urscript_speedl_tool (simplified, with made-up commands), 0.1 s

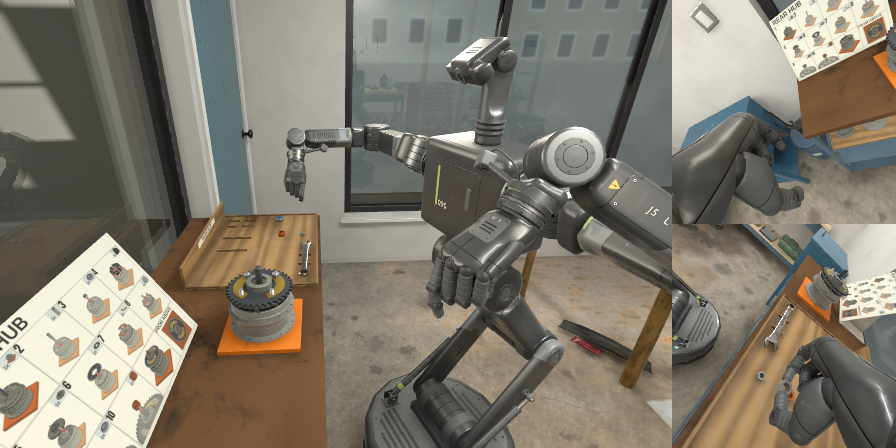R -128 492 1237, 0 100 1, 5 1 -100, 5, tips 18 32 106, 18 60 108, 7 45 63, -10 42 56, -22 42 51. L 168 316 409, 0 100 1, 93 0 38, 33, tips 15 -14 124, 15 -80 125, 6 -43 74, -10 -40 66, -21 -39 60. Base. Camera 617, 0 43 90, 100 0 0

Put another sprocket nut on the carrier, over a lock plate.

right: speedl(in_tool([0.000, 0.000, 0.000, 0.00, 0.00, 0.00]), a=5)
right: rq_move(255)
right: set_thumb([0.000, 0.000, 0.000])
right: set_index([0.000, 0.000, 0.000])
right: set_middle([0.000, 0.000, 0.000])
right: set_ring([0.000, 0.000, 0.000])
right: set_little([0.000, 0.000, 0.000])
left: speedl(in_tool([0.000, 0.000, 0.000, 0.00, 0.00, 0.00]), a=5)
left: rq_move(168)
left: set_thumb([0.000, 0.000, 0.000])
left: set_index([0.000, 0.000, 0.000])
left: set_middle([0.000, 0.000, 0.000])
left: set_ring([0.000, 0.000, 0.000])
left: set_little([0.000, 0.000, 0.000])
set_base([0.001, 0.002, 0.02])
